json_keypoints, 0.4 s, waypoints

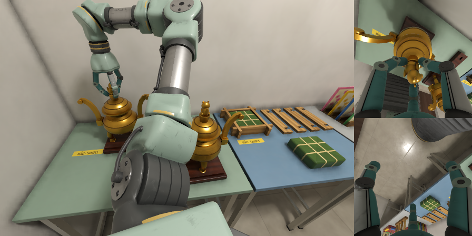R 452 -33 287, 0 0 -100, 0 100 0, 142, tips 0 -82 147, 71 41 147, -71 41 147. L -46 649 258, -1 0 -100, 65 76 -1, 27, tips 0 21 146, 19 -11 146, -19 -10 146. Base. Head 74 37. Camera 49 86 519, 22 77 -60, 96 -28 0
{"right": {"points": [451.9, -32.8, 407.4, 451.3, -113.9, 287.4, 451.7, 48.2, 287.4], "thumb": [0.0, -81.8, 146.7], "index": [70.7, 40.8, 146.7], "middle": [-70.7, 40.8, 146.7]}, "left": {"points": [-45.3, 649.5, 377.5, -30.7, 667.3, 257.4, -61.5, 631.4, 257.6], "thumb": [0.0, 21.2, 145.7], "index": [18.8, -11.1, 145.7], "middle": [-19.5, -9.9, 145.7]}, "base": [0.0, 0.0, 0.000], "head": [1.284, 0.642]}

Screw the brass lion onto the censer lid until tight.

{"right": {"points": [452.2, -33.2, 407.2, 451.7, -114.2, 287.2, 452.2, 47.9, 287.3]}, "left": {"points": [-46.0, 649.0, 376.4, -30.7, 645.0, 256.4, -62.4, 653.1, 256.5], "thumb": [0.0, 12.2, 141.7], "index": [6.9, -4.0, 139.8], "middle": [-5.3, -4.1, 139.7]}, "base": [-0.2, 0.3, 0.000]}
